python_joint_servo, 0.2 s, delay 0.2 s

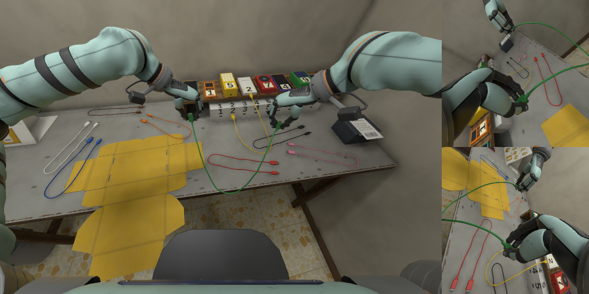R joints 97 85 -78 126 122 -57 16, 409 -157 251, 0 0 -100, 49 87 0, 8, tips 13 27 105, 21 48 105, 5 48 105. L joints 82 62 -59 108 124 -73 6, 457 87 235, 1 0 -100, -23 97 0, 11, tips 13 -25 105, 21 -49 105, 6 -48 105. Torso joints 269. Base. Head 0 48. Camera 122 -1 537, 59 0 -81, 0 -100 0
right.servo_j([1.693, 1.491, -1.357, 2.206, 2.122, -0.991, 0.280])
right.gripper.move(0.008)
right.move_thumb(0.013, 0.027, 0.105)
right.move_index(0.021, 0.048, 0.105)
right.move_middle(0.005, 0.048, 0.105)
left.servo_j([1.436, 1.082, -1.024, 1.890, 2.166, -1.280, 0.110])
left.gripper.move(0.011)
left.move_thumb(0.013, -0.025, 0.105)
left.move_index(0.021, -0.049, 0.105)
left.move_middle(0.006, -0.048, 0.105)
torso.move(0.269)
base.move(0.000, 0.000, 0.000)
head.move(-0.001, 0.839)

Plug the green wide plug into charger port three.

right.servo_j([1.709, 1.315, -1.309, 2.067, 2.251, -1.061, 0.124])
right.gripper.move(0.000)
right.move_thumb(0.015, 0.046, 0.098)
right.move_index(0.018, 0.038, 0.102)
right.move_middle(0.005, 0.041, 0.102)
left.servo_j([1.454, 1.152, -0.969, 1.964, 2.332, -1.358, 0.035])
left.gripper.move(0.000)
left.move_thumb(0.016, -0.049, 0.096)
left.move_index(0.019, -0.040, 0.101)
left.move_middle(0.005, -0.036, 0.099)
